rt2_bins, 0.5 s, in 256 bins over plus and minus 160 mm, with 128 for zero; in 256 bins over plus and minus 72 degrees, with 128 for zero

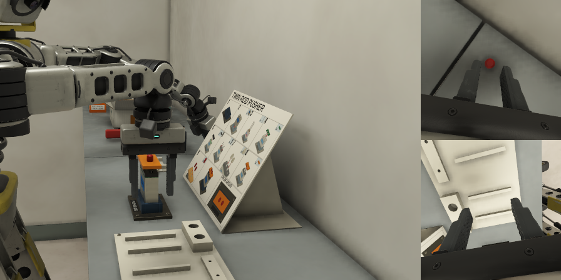R 322 -349 143, 0 0 -100, -100 1 0, 54. L 646 379 44, 49 20 -85, 38 -92 0, 28. Base. Camera 193 -1206 436, 26 94 -22, 97 -26 3

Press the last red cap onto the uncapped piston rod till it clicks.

0 128 128 128 128 128 128 129 137 132 112 128 128 128 190 128 128 128
